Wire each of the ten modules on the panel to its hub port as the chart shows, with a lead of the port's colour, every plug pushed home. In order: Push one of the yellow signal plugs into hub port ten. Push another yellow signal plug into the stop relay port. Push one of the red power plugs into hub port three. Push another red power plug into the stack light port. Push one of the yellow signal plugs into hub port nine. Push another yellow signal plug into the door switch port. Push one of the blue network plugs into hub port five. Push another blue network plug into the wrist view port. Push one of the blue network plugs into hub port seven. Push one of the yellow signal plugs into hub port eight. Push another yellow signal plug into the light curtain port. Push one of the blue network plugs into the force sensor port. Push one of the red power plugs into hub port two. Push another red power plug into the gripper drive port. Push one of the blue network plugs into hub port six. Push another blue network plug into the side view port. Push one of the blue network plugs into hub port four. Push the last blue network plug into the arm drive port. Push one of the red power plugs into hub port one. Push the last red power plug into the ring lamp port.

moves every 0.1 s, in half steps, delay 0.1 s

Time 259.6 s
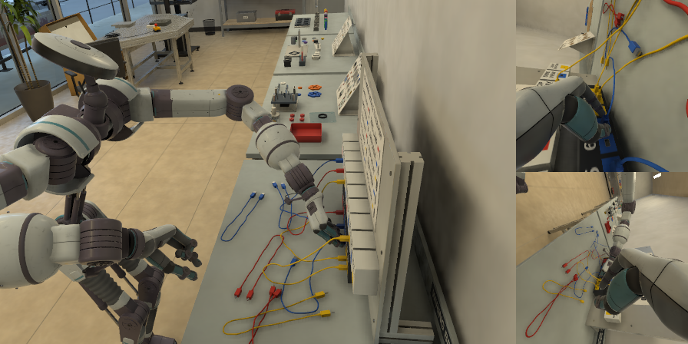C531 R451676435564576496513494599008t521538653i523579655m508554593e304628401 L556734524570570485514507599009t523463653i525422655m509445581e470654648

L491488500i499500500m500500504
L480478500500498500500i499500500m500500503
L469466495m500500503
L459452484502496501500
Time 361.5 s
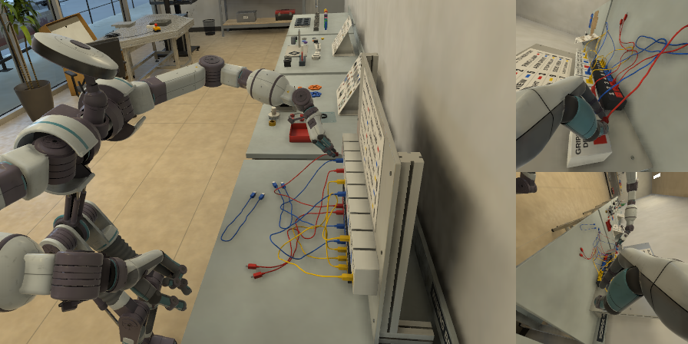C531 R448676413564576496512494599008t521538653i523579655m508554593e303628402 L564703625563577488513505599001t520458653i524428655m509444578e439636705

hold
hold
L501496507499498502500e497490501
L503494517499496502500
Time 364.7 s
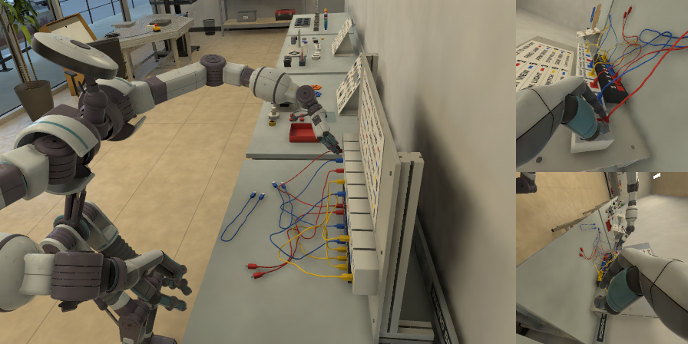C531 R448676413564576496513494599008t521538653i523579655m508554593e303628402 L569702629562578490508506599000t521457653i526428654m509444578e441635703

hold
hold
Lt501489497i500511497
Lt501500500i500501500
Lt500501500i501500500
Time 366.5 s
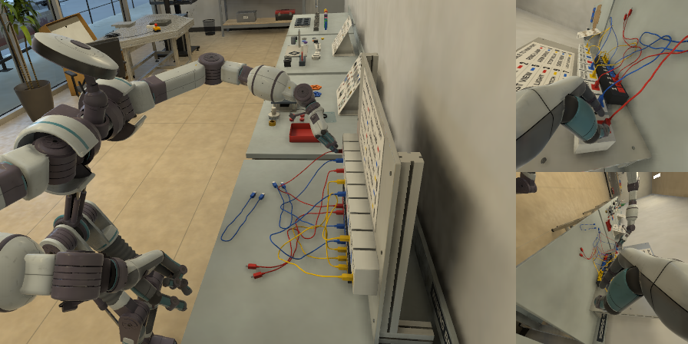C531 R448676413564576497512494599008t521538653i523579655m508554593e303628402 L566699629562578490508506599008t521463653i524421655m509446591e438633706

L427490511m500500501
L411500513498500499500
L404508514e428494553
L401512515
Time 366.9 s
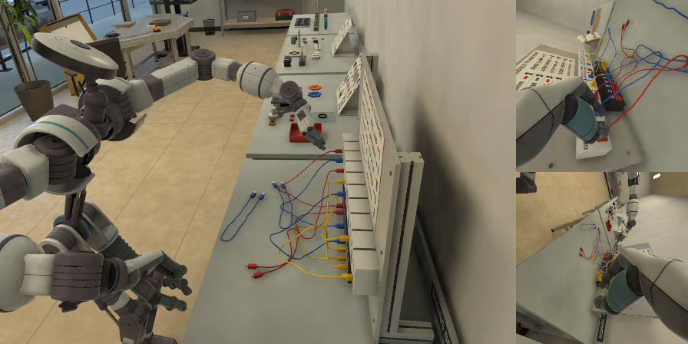C531 R448676413564576497512494599008t521538653i523579655m508554593e303628402 L551697631563577491508506600009t521463653i523421655m509446593e427631715

L402512513500502500500
L402518513
L409516512
L420514512
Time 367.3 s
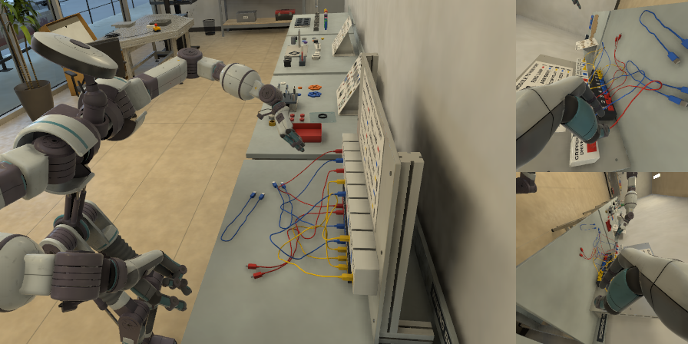C531 R448676413565576497512494599008t521538653i523579655m508554593e303628402 L530699634564576491508505600009t521463653i523421655m509446593e410632726

L437512509497500501500
L458508505
L479506504
hold
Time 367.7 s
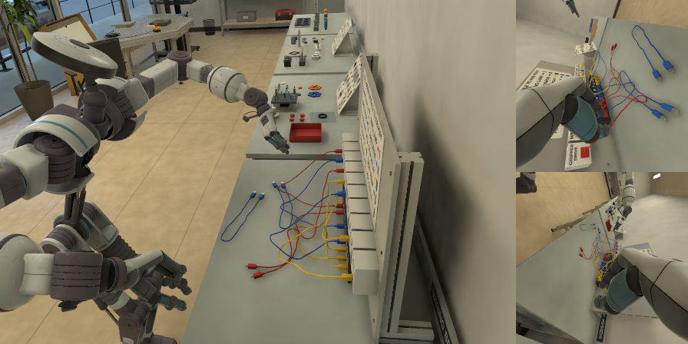C531 R448676413565576497512494599008t521538653i523579655m508554593e303628402 L516702636564576490508507599009t521463653i523421655m509446593e398635731

L500502500
L500500500
hold
hold
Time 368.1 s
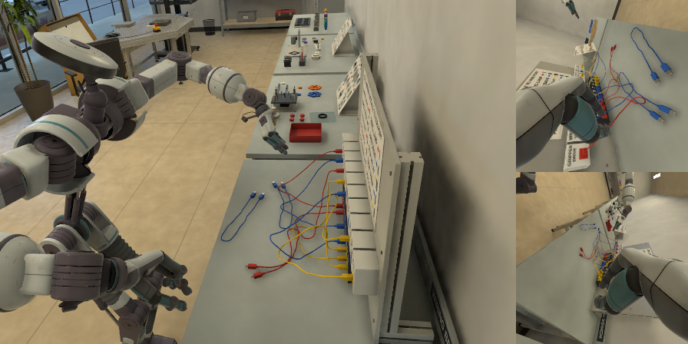C531 R448676413564576496512494599008t521538653i523579655m508554593e303628402 L515702636564576490508507599009t521463653i523421655m509446593e397636732

hold
L500500500501502498500
L499504497
L494508495503504499500
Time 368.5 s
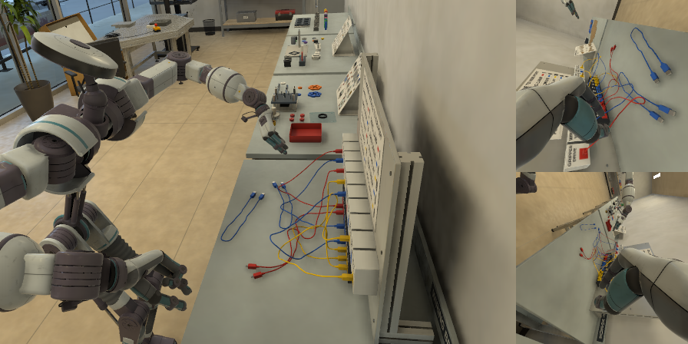C531 R448676413564576496512494599008t521538653i523579655m508554593e303628402 L515702636564576489509506599009t521463653i523421655m509446593e397636732

L491512491503506499500
L490514489503510497500
L486518487504512495500
L483522484504514495500
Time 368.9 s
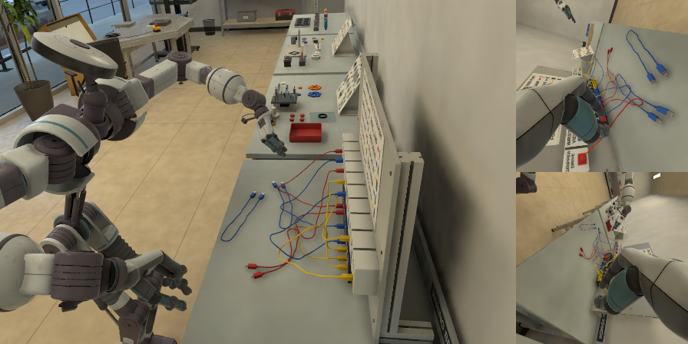C531 R448676413564576496512494599008t521538653i523579655m508554593e303628402 L513704634564576488513504599009t521463653i523421655m509446593e398636732

L480524480502514495500
L480524476502516495500
L480524471503518493500
L482520468501518492500
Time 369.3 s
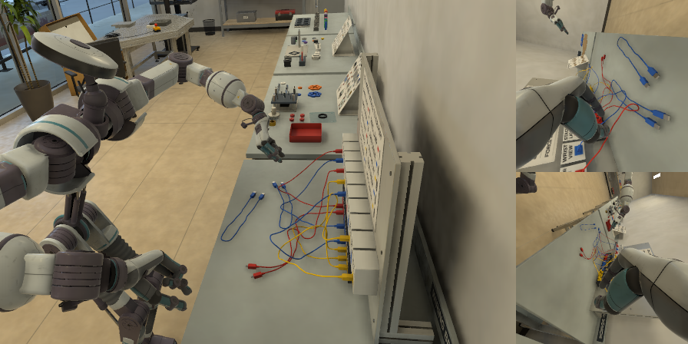C531 R448676413564576496512494599008t521538653i523579655m508554593e303628402 L509709630566573483524501597009t521463653i523421655m509446593e399637731

L482518461499516488500
L485514454495514487500
L491508448493512486500
L497498444490508487500
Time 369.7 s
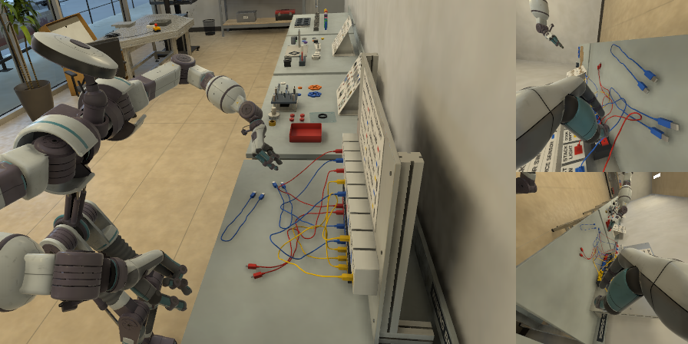C531 R448676413564576496512494599008t521538653i523579655m508554593e303628402 L506713621569568475536499593009t521463653i523421655m509446593e401639730

L504490438487502485500e519524491
L510480432483498484500
L514474430480492482500
L520466430477488483500
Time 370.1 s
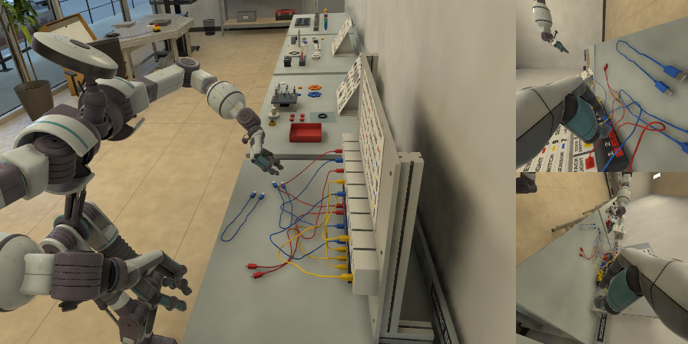C531 R448676413564576496513494599008t521538653i523579655m508554593e303628402 L506711610574559468538502592009t521463653i523421655m509446593e406643728

L522462431476484485500
L524460436475480487500
L523460443474476489500
L522464451474474490500e524550480
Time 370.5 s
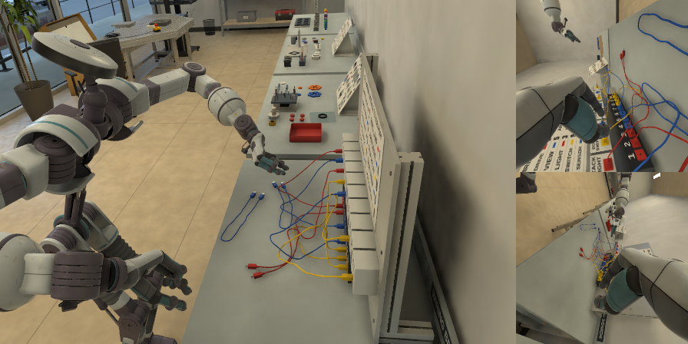C531 R448676413564576496513494599008t521538653i523579655m508554593e303628402 L512703593584543468528515595009t521463653i523421655m509446593e413648724

L520468461475472491500e520560480
L516474470478470495500e518560480
L514480478479468497500e515560481
L512488488480466500500e514558478
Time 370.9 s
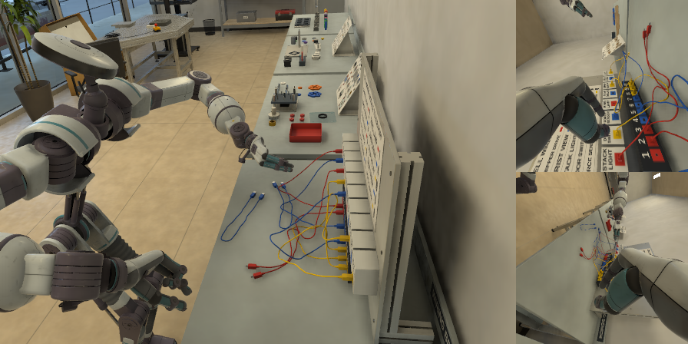C531 R448676413564576496513494599008t521538653i523579655m508554593e303628402 L517696586591535478512529595009t521463653i523421655m509446593e419658719

L508496497483464503500e512560477
L505502504486464507500e508560477
L500512511487464510500e505562478
L496518520489464510500e501560478
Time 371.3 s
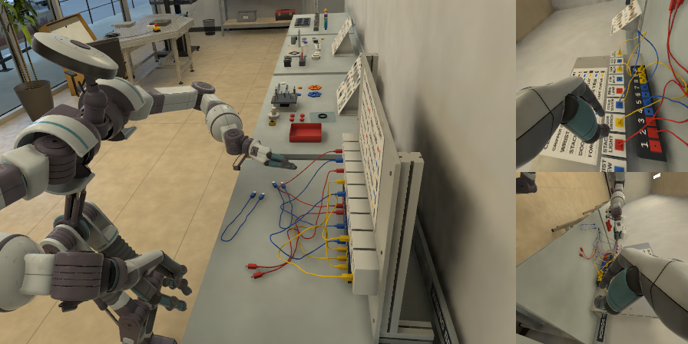C531 R448676413564576496512494599008t521538653i523579655m508554593e303628402 L519695585593537498485542590009t521463653i523421655m509446593e421670715

L489526524492466514500e497562477
L484528526494466517500e495560478
L478536530496466518500e493558477
L473538532498468519500e490558478
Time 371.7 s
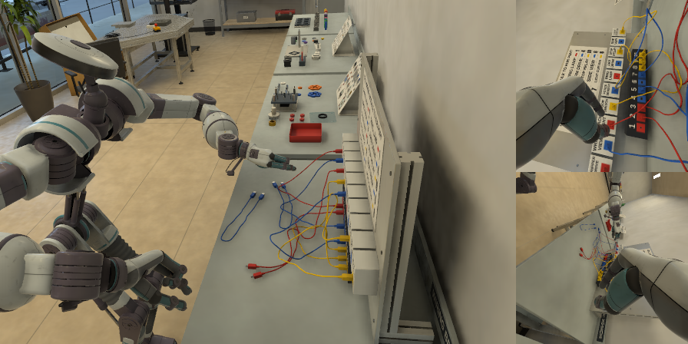C531 R448676413564576496512494599008t521538653i523579655m508554593e303628402 L517700590586547518459544580009t521463653i523421655m509446593e421682710

L469542534499470522500e487556479
L466542533501472522500e487554479
L463540534501472522500e486550478
L459540532503474523500e485546480
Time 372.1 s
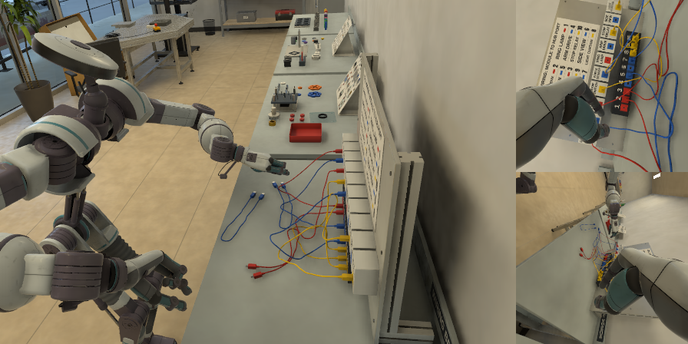C531 R448676413564576496512494599008t521538653i523579655m508554593e303628402 L510709598573560534437537568009t521463653i523421655m509446593e418693707

L460538530504478521500e484542482
L459536528504480521500e484542482
L460532526504482520500e484538482
L461528524504484520500e485532485
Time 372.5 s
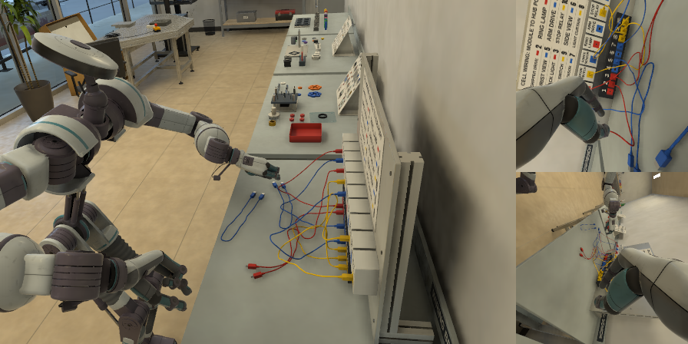C531 R448676413564576497512494599008t521538653i523579655m508554593e303628402 L501718605556570545422525558009t521463653i523421655m509446593e414702703

L464526521503486517500e487530485
L467522520504488515500e488526488
L471518516504490515500e490522489
L477514512503492512500e491516490
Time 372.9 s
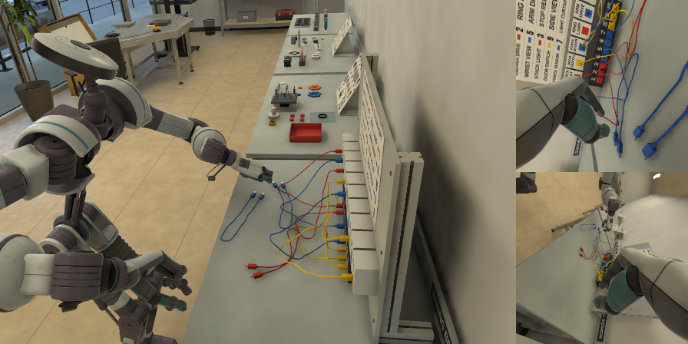C531 R448676413564576497512494599008t521538653i523579655m508554593e303629402 L492724610542575552415513550009t521463653i523421655m509446593e410708701

L483512510503492508500e492514492
L488508508502494505500e495510496
L494504504e499506497
L497502501
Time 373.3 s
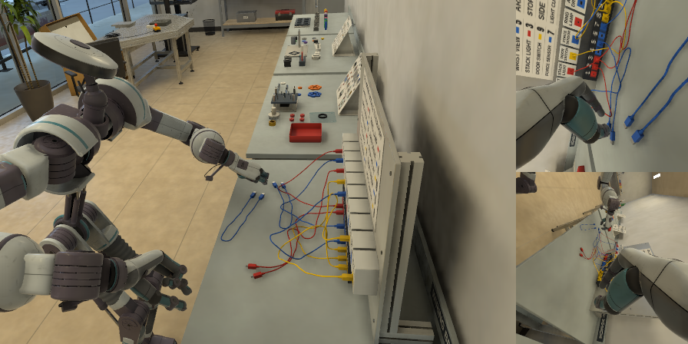C531 R448676413564576496512494599008t521538653i523579655m508554593e303628402 L488726612534576555412507546009t521463653i523421655m509446593e408711700

hold
hold
hold
L500508500500498500500
L500518500
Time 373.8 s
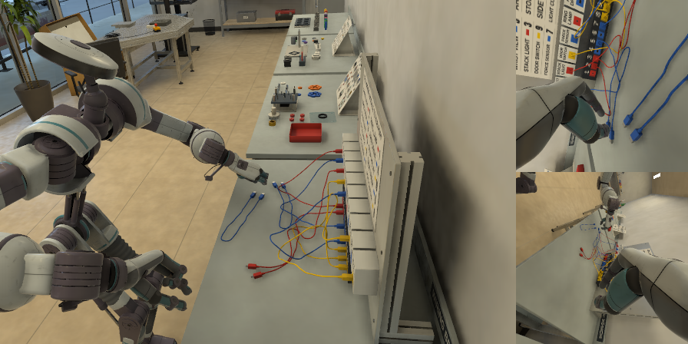C531 R448676413564576496512494599008t521538653i523579655m508554593e303628402 L487727613534576555411506546009t521463653i523421655m509446593e408712700

L499534497500496500500
L500546496500494500500
L501552494500494500500
L500550496500494500500
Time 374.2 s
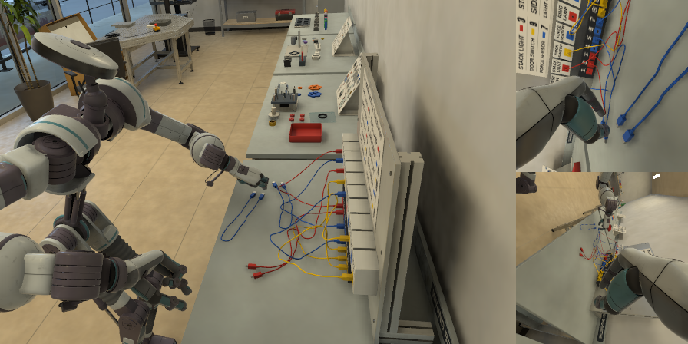C531 R448676413564576496512494599008t521538653i523579655m508554593e303628402 L487733612532576556410506543009t521463653i523421655m509446593e407715698

L499542497
L499530497
L498520499
L500512500
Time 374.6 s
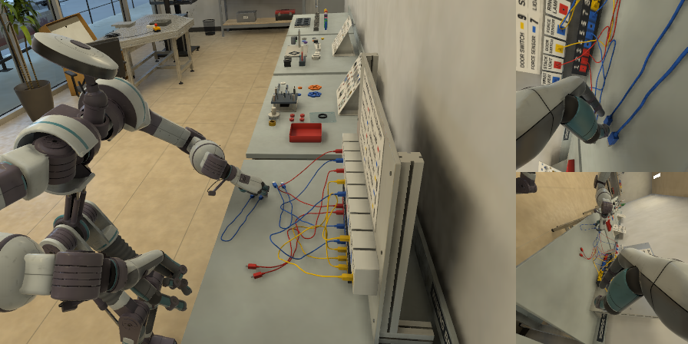C531 R448676413564576496512494599008t521538653i523579655m508554593e303628402 L487742611530576557409506540009t521463653i523421655m509446593e404718696

Le504496502
hold
L500500500
hold
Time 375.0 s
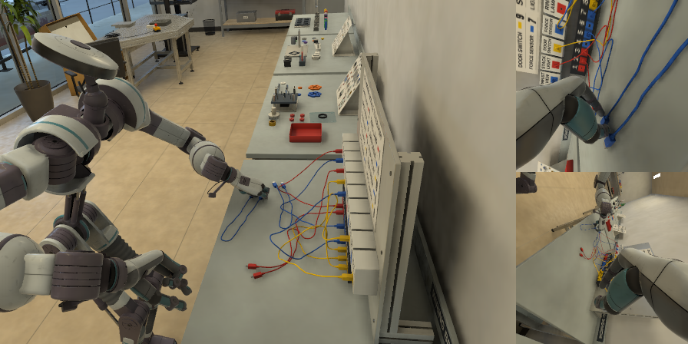C531 R448676413564576496512494599008t521538653i523579655m508554593e303628402 L487744611530576557409506541009t521463653i523421655m509446593e404718696

hold
L500502500
hold
L500504500
L500500500t501500500
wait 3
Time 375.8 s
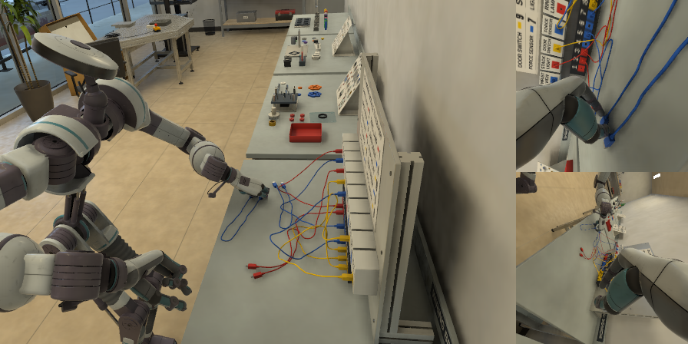C531 R448676413564576496512494599008t521538653i523579655m508554593e303628402 L487744611530576557409506541009t521463653i523421655m509446593e404718696

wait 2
Lt500497500i500503500
Lt500496500i500504500
Lt500496500i500504500
Lt501496500i501505500
Lt501496500i501505500
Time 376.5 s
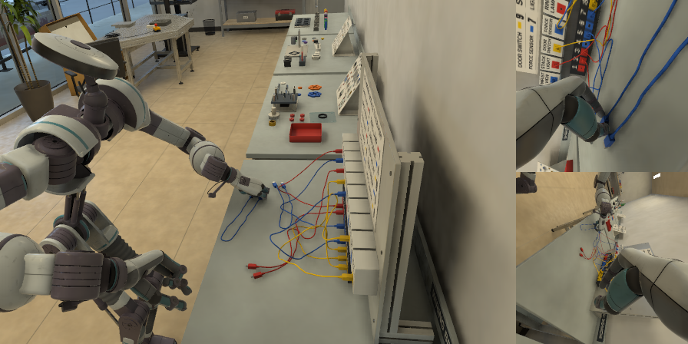C531 R448676413564576496512494599008t521538653i523579655m508554593e303628402 L487744611530576557409506541004t521459653i524424655m509446593e404718696

Lt501498499i501503499
Lt501490497i501511496m500500497
Lt502482494i503518493m500501496
Lt501488496i501511496m500500496
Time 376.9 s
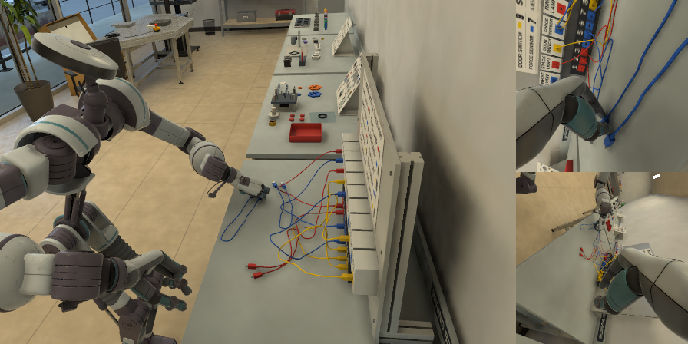C531 R448676413564576496512494599008t521538653i523579655m508554593e303628402 L487744611530576557409506541001t521458653i524427655m509446592e404718696

Lt501492498i501507498m500500496
Lm500500496
Lm500500496
Lm500500496
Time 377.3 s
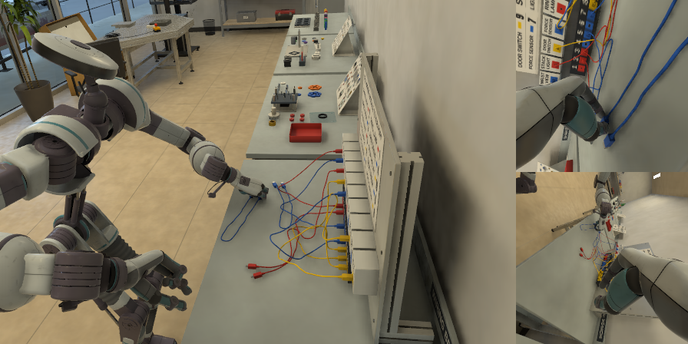C531 R448676413564576496512494599008t521538653i523579655m508554593e303628402 L487744611530576557409506541001t521457653i524427655m509446586e404718696

L500496500
L500490500m500500496
L499482493500502500500
L497474483500510500500
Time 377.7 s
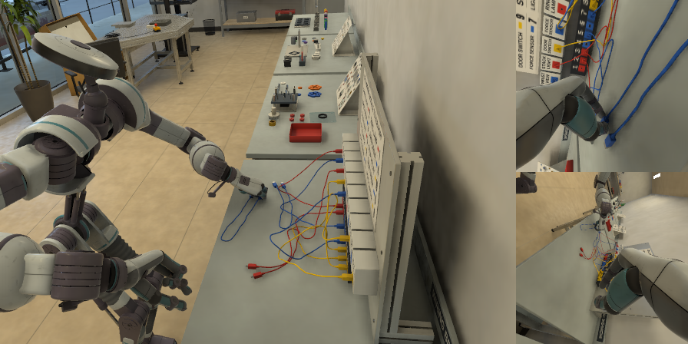C531 R448676413564576496512494599008t521538653i523579655m508554593e303628402 L487743611530577557409506541001t521457653i524427655m509446582e404718696

L496468465500522500500m500498498
L493466447500532500500
L490468430500542500500t502490497i502509497
L489472421499550502500t502488496i502511496e524478506
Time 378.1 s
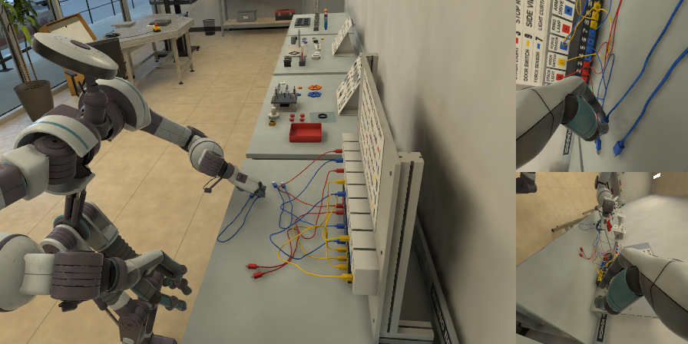C531 R448676413564576496512494599008t521538653i523579655m508554593e303628402 L487737604539576552416506554001t521457653i524427655m509444579e407717696

L491472417497554501500t502486495i502513495e527472508
L492476415497556501500t502484495i502516495e526472505
L494482414497556501500t503483494i503518494e527474503
L499484414497556501500t503481494i503520493e532472501
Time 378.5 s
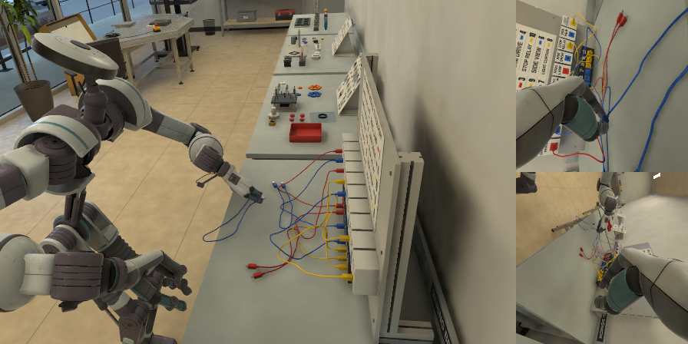C531 R448676413564576496512494599008t521538653i523579655m508554593e303628402 L485731586555576534442505581001t521457652i524427654m509444578e413712696

L501488415497556501500t503480493e536470498
L504488417497556501500
L507490420497554501500
L515492423497550501500
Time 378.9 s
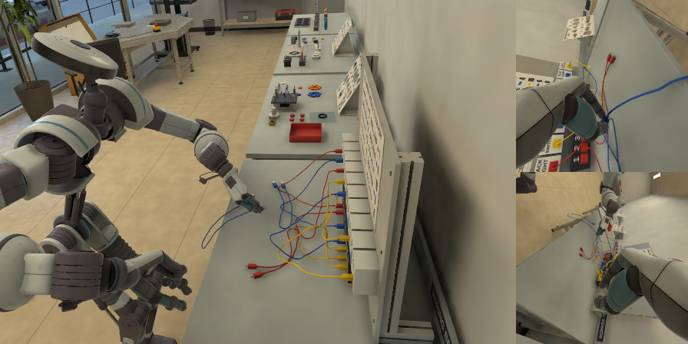C531 R448676413564576496513494599008t521538653i523579655m508554593e303628402 L486728566564576510479505598001t521457652i524428654m509444578e421707694

L529492430497542501500
L544494441497530503500
L559498452497518503500
L573498460499510502500
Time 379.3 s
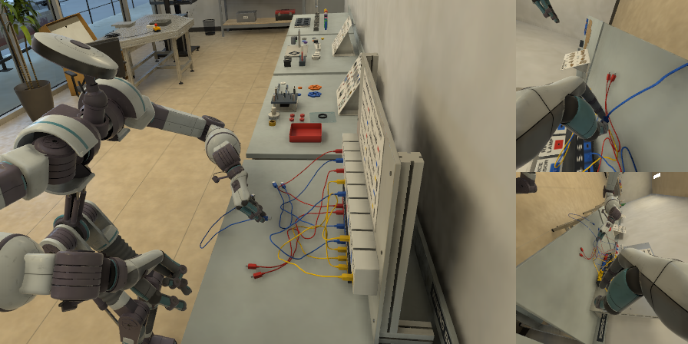C531 R448676413564576496513494599008t521538653i523579655m508554593e303628402 L491726550564576491508505600000t521457652i524428654m509444578e432701689

L581498466
L583498471
L581500475
L583500480
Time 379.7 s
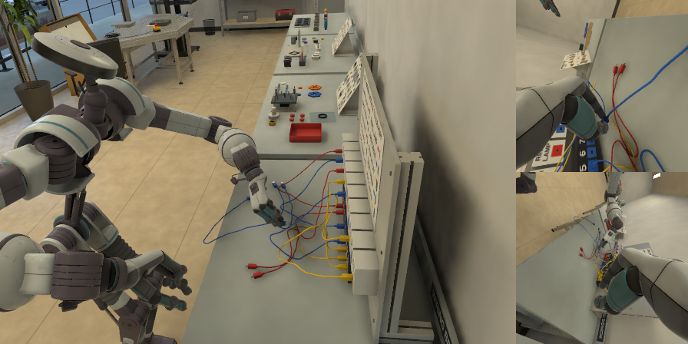C531 R448676413564576496513494599008t521538653i523579655m508554593e303628402 L508726543563577488512506599000t521457652i524428654m509444578e441698680

L585500485e533482466
L586500488e533480466
L586502490e529482465
L584504487i504521492e528486462
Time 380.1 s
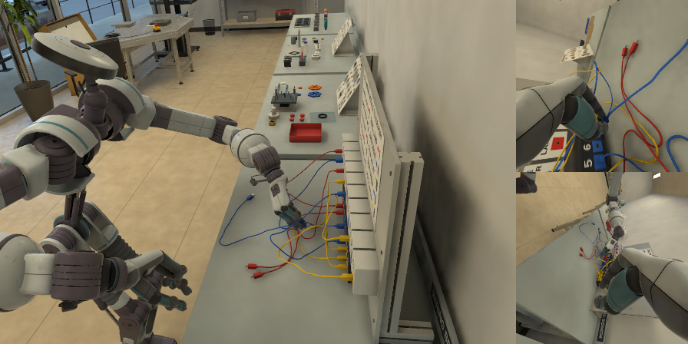C531 R448676413564576496513494599008t521538653i523579655m508554593e303628402 L526726539563577488512506599000t521457652i524428654m509444578e448694672

L579506489e525488463
L568518489e521494463
L558522493
L542530495
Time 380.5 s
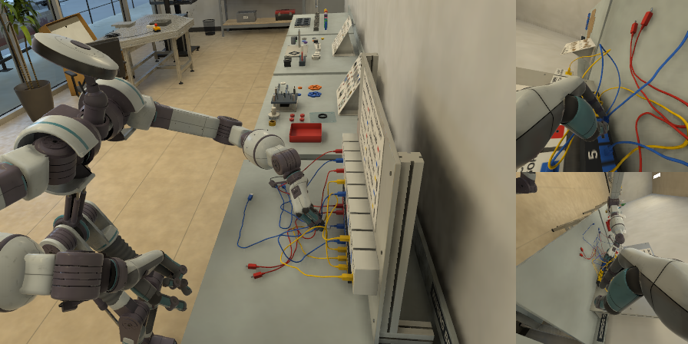C531 R448676413564576496513494599008t521538653i523579655m508554593e303628402 L543728537563577488512506599000t521457652i525428655m509444578e454692663

L528526497
L516520498t502485496i501514495
L509512500t502492498i500508497
Lt502491498
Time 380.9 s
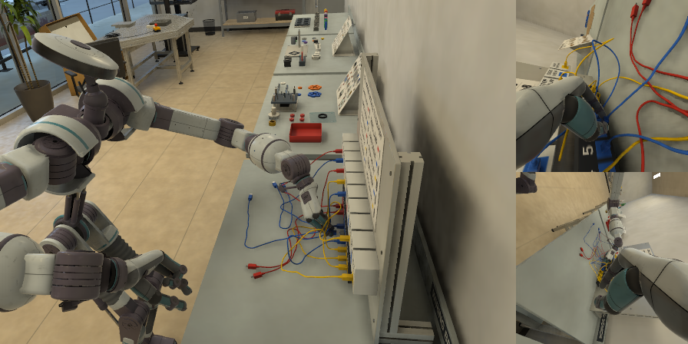C531 R448676413564576496513494599008t521538653i523579655m508554593e303628402 L550733536563577488512506599001t520457652i525428655m509444578e455693659

Li501509497
hold
hold
hold
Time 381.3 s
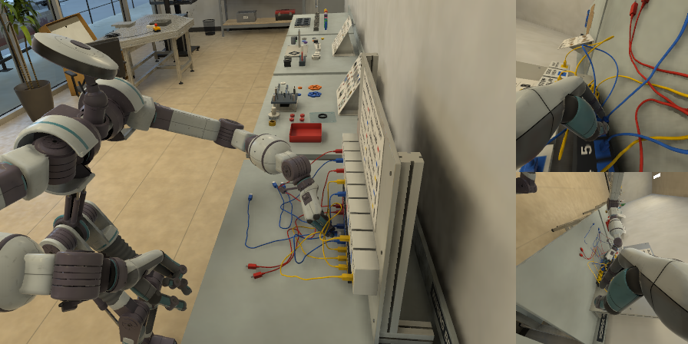C531 R448676413564576496512494599008t521538653i523579655m508554593e303628402 L550734536563577488512506599001t520457653i524427654m509444578e455693658

hold
hold
hold
hold
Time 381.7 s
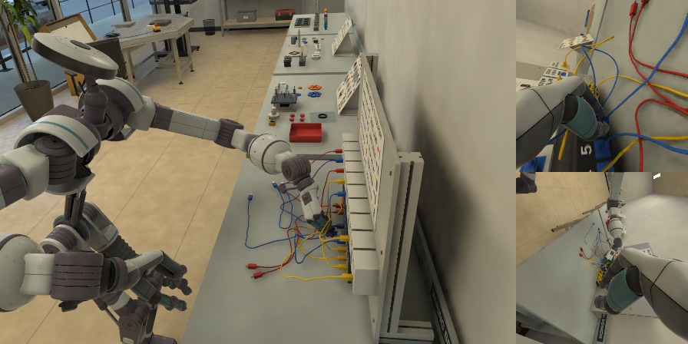C531 R448676413564576496512494599008t521538653i523579655m508554593e303628402 L550734536563577488512506599001t520457653i524427654m509444578e455693658

hold
L505498498492492503500
L510498498487486505500
L510500498491490505500t502489497i502510497
L510498498t502490497i502509497
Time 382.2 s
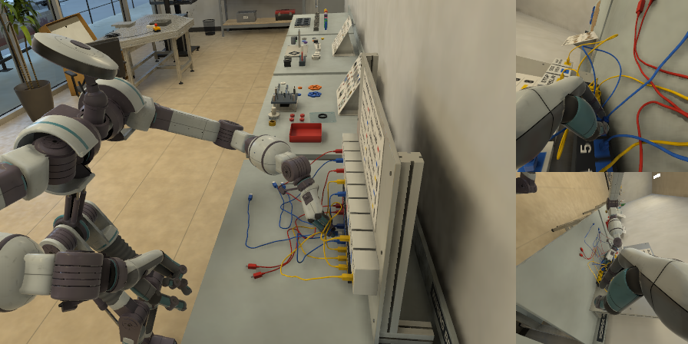C531 R448676413564576496512494599008t521538653i523579655m508554593e303628402 L551734536562577487507511599001t520457653i524427654m509444578e454695658

L508498497
L507500499
L507500499
L506500501
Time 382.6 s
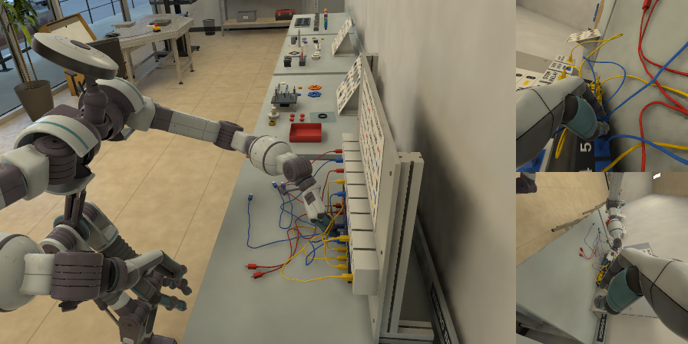C531 R448676413564576496512494599008t521538653i523579655m508554593e303628402 L553734535562578487506512599001t521457653i525427654m509444578e455695657

L506500501
L506500501
L505500498
L504502500
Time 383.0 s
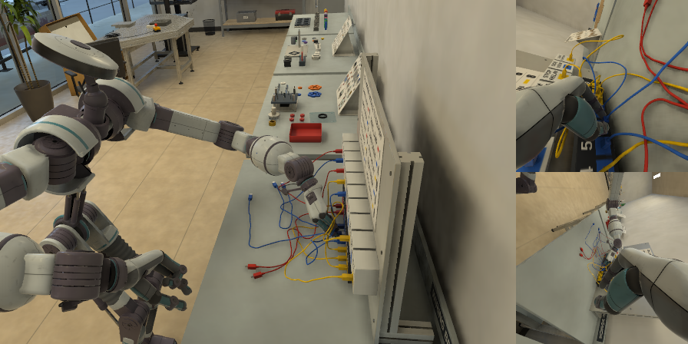C531 R448676413564576496512494599008t521538653i523579655m508554593e303628402 L554733535562578487506512599001t521457653i525427654m509444578e455694656

hold
Li501511497
Lt502487496i501513496
Lt502485495i502515495
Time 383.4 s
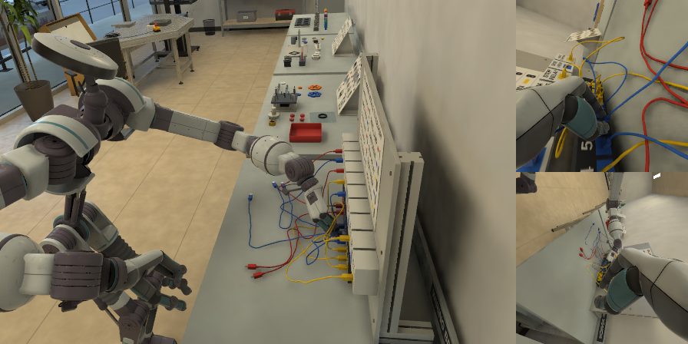C531 R448676413564576496512494599008t521538653i523579655m508554593e303628402 L555733535562578487506512599001t521457653i525427654m509444578e455694656

Lt502483495i502517494
Lt502481494i503519493
Lt503479493i504521492
L503502499
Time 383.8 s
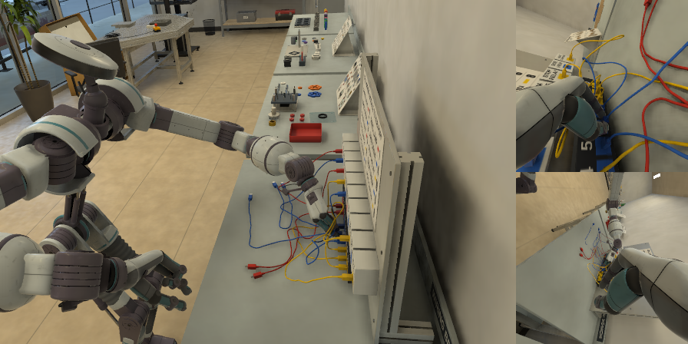C531 R448676413564576496512494599008t521538653i523579655m508554593e303628402 L555733535562578487506512599001t520457653i524427655m509444578e455694656

L508502497
L512504497
L517504497
L517506497
